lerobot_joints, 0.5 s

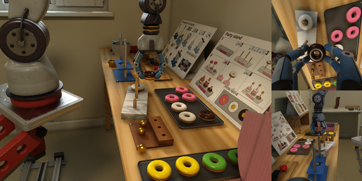R joints 37 16 130 -1 34 15, 609 -242 134, 1 -1 -100, 62 -78 1, 40, tips 18 -28 146, 18 27 146, -18 27 146, -18 -27 147. Torso joints 398. Base. Camera -20 -662 402, 72 56 -41, 62 -79 2
{"j1.pos": 36.7, "j2.pos": 16.1, "j3.pos": 129.7, "j4.pos": -0.6, "j5.pos": 33.6, "j6.pos": 15.4, "grip.pos": 31, "thumb_x.pos": 18.4, "thumb_y.pos": -28.4, "thumb_z.pos": 146.3, "index_x.pos": 18.4, "index_y.pos": 27.2, "index_z.pos": 145.8, "middle_x.pos": -18.4, "middle_y.pos": 27.2, "middle_z.pos": 146.0, "ring_x.pos": -18.4, "ring_y.pos": -27.1, "ring_z.pos": 146.5, "t1.pos": 397.6, "forward.pos": 0.0, "left.pos": 0.0, "turn_left.pos": 0.0}

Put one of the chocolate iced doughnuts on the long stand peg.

{"j1.pos": 33.4, "j2.pos": 11.3, "j3.pos": 136.2, "j4.pos": -0.5, "j5.pos": 32.4, "j6.pos": 23.0, "grip.pos": 19, "thumb_x.pos": 18.4, "thumb_y.pos": -26.6, "thumb_z.pos": 146.3, "index_x.pos": 18.4, "index_y.pos": 24.3, "index_z.pos": 145.8, "middle_x.pos": -18.4, "middle_y.pos": 24.3, "middle_z.pos": 146.0, "ring_x.pos": -18.4, "ring_y.pos": -23.6, "ring_z.pos": 145.9, "t1.pos": 397.6, "forward.pos": -0.2, "left.pos": -0.2, "turn_left.pos": 0.0}
